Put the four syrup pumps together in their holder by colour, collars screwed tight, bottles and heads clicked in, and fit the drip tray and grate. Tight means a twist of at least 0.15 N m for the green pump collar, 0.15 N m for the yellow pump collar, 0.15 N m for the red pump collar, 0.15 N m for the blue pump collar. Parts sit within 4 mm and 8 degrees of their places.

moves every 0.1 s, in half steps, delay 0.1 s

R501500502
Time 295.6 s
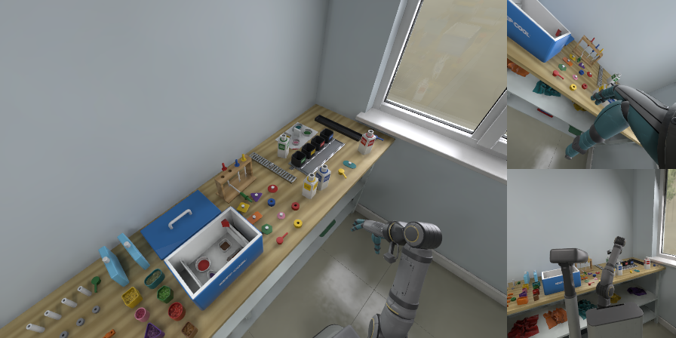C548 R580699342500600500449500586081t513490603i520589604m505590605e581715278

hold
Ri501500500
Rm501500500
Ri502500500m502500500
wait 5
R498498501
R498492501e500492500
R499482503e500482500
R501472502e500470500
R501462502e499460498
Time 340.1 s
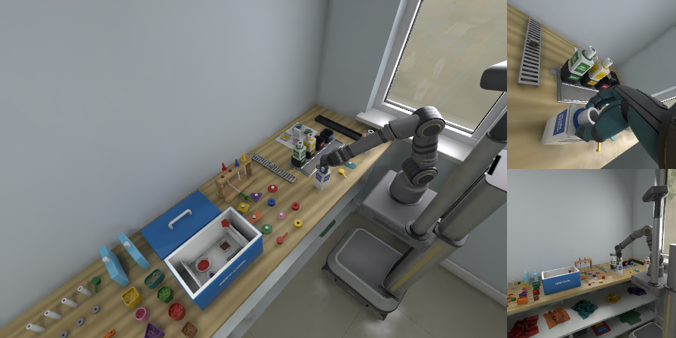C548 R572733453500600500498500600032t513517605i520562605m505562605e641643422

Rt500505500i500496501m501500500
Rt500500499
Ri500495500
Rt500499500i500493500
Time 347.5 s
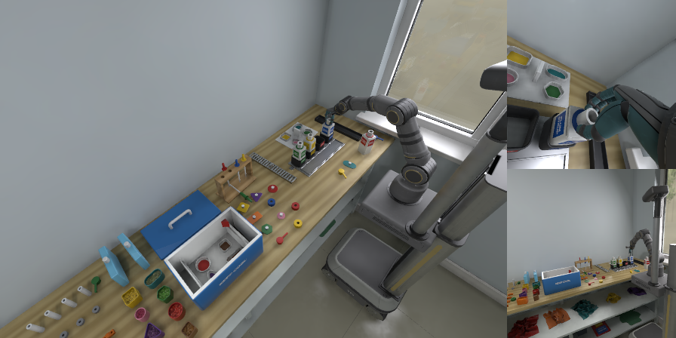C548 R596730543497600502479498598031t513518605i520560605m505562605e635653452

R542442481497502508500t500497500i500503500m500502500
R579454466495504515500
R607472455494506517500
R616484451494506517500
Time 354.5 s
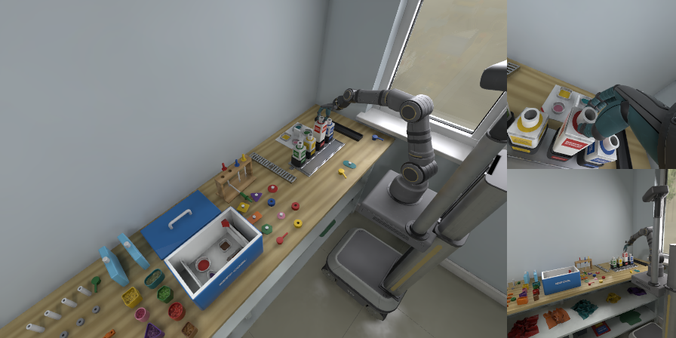C548 R580715528474596486453500588020t513522604i520555605m506555604e645648448

R500524500
R501534502
R501546502
R501554502
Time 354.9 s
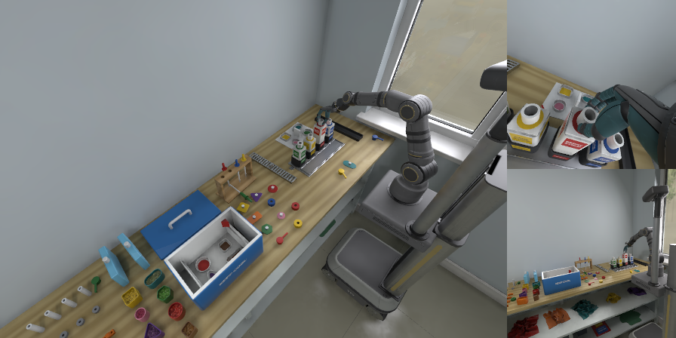C548 R580719528474596486453501588020t513522604i520555605m506555604e645648450

R502558499
R500552500
R503544501
R500538500
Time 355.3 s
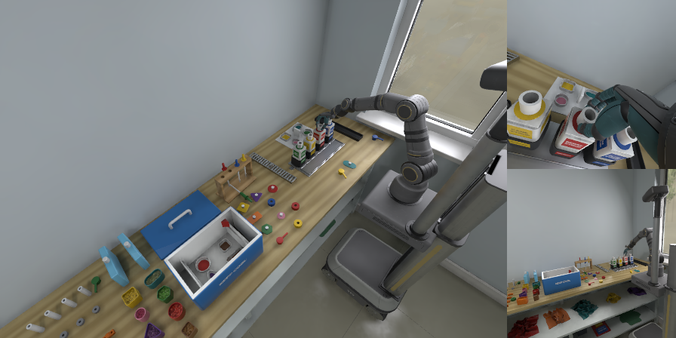C548 R580729528474596486453501588020t513522604i520555605m506555604e644650453

R502538499
R500540500
R500536500
R498522501
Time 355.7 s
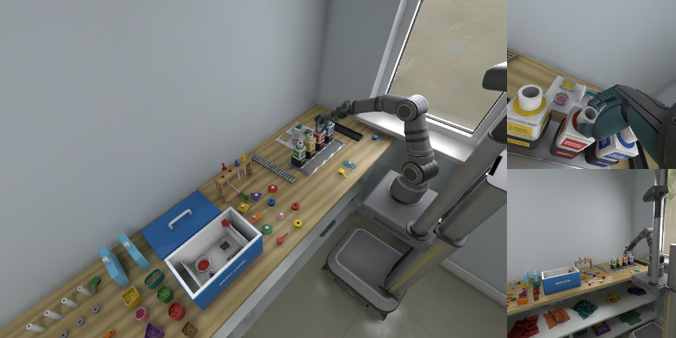C548 R580731528473596487453499588020t514522604i520554605m506555603e644651455

R498510501
R500498500
R500490500
R501490502
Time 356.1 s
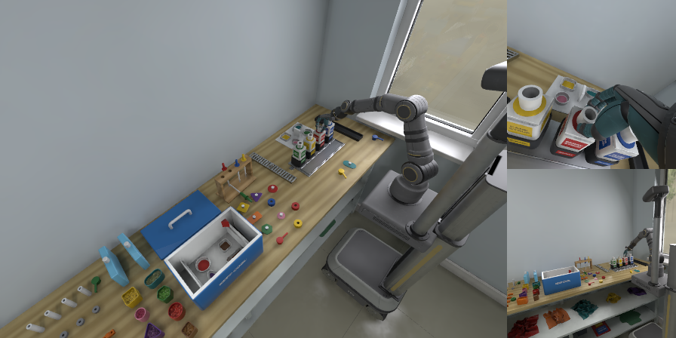C548 R580731528474596486453500588020t514521604i520554605m506555603e644651454

R501492502
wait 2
R501496502t501509498i499496499m500497499
Rt501500500i501500500m500499500
Rt500499500i500501500m500501500
R503492501t500499500i500502500m500502500
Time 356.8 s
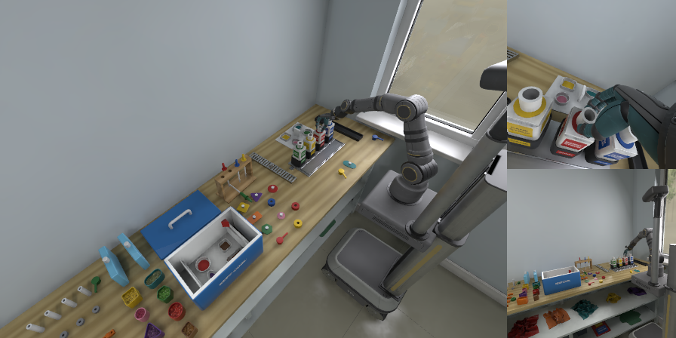C548 R580730528474596486453501588022t513521605i520555605m506555604e644651453

R509468505500504500500t500499500i500502500m500503500
R521446504501510497500t500498500i500503500m500503500
R549448482503520497500t500492499i500509500m500509500
R580464453504530494500t500487499i500514500m500514500
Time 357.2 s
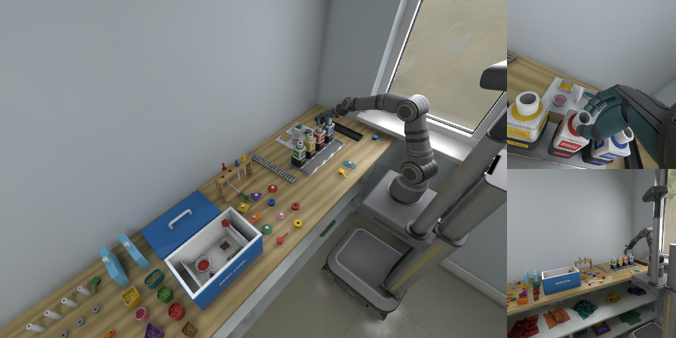C548 R581725528474596487455500589027t513518605i520557605m506558604e645649451

R599482430504534494500t500484500i500518500m500518501
R607492423503534492500
R612500425501536491500
R615504439501540491500
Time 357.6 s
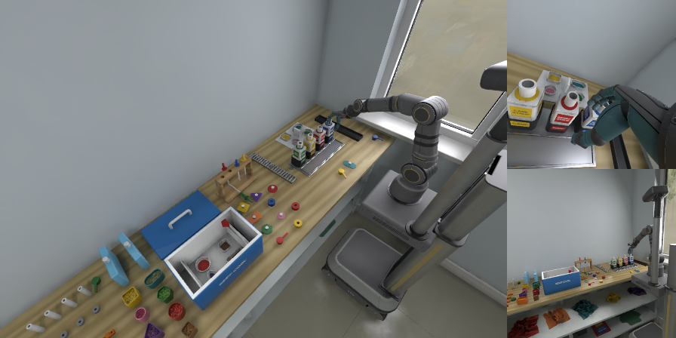C548 R597721518476597494472499596059t513503605i520575605m506575605e652642435

R620510476502548488500
R619514517503556486500
R607520558502560484500
R591524586500562485500
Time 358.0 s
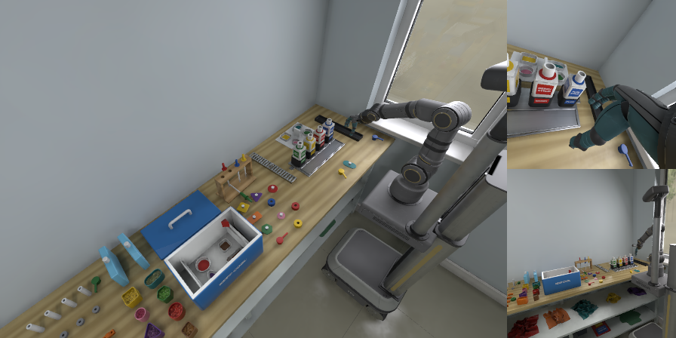C548 R617722512481598501500498600064t513501605i520577605m506577605e661640424

R568532606498560486500
R548540619498556486500
R527544625498550486500
R506548629499544487500
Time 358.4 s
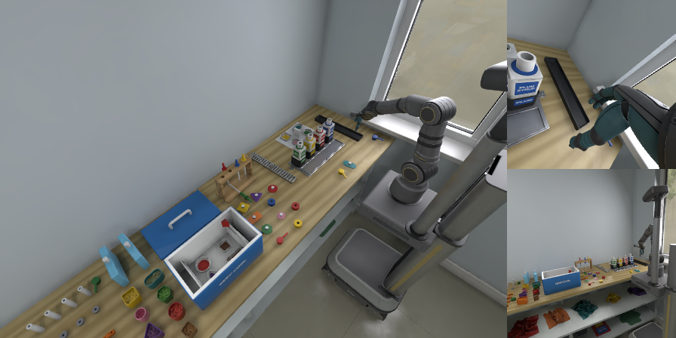C548 R631727529490599506535498594064t513501605i520577605m506577605e654642437

R491550629498538490500
R479554625499536492500
R472560619497534493500
R467566606497532493500
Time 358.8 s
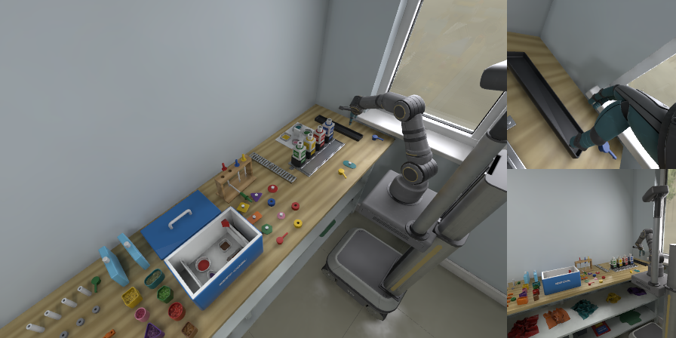C548 R631735551498600506557496582064t513501605i520577605m506577605e642655459

R472570576498526494500
R483568543499522496500
R492548518
hold
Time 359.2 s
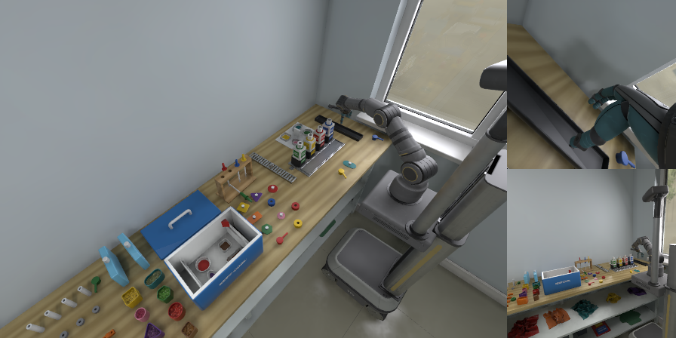C548 R627746566503600503570496571064t513501605i520577605m506577605e635675474

hold
hold
hold
R491518495
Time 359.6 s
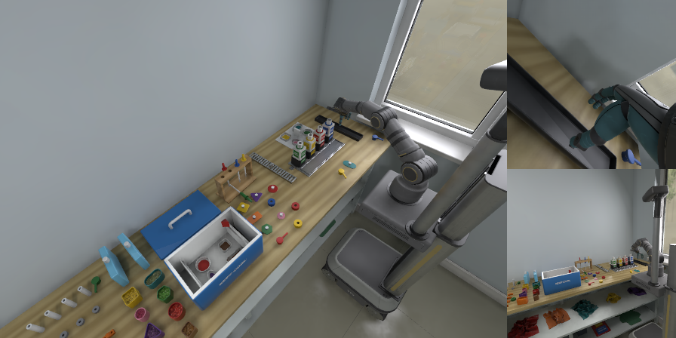C548 R627749566503600503572495569064t513501605i520577605m506577605e634678475

R483536490499502498500
R483548490
R488546492
R497542497
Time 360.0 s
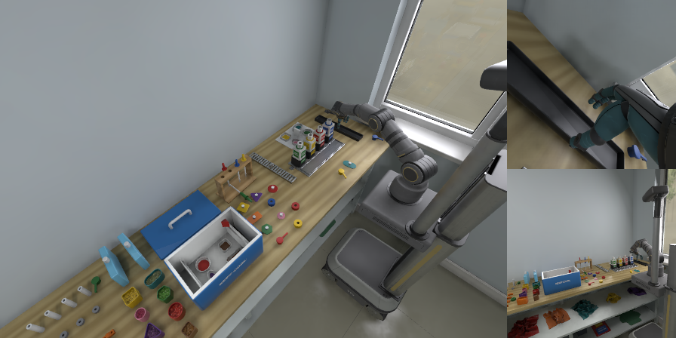C548 R624755565504600503572495569064t513501605i520577605m506577605e632681475

R500536500
R501524502
hold
hold
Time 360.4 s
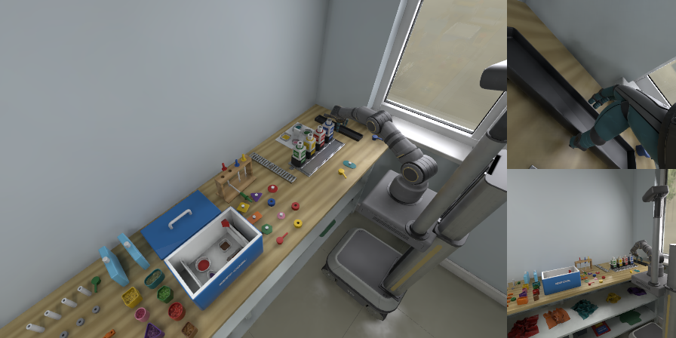C548 R624761565504600503573495569064t513501605i520577605m506577605e631684476

hold
Rt500502500i500497500m500497500
Rt500504500i500494500m500495500
Rt500504500
Rt499504500i500494500m500495500
Rt499504500i500494500m500495500
